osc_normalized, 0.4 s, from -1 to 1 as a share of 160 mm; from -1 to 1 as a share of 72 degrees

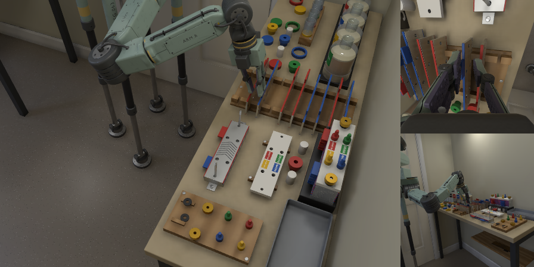R 668 -13 104, 27 13 -95, -85 -42 -30, 20. Base. Camera 1169 -644 889, -48 40 -78, 65 76 -1

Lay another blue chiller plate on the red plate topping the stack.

[0.045, 0.159, -0.011, -0.089, 0.180, -0.003, 0.67, 0.000, 0.000, 0.000]
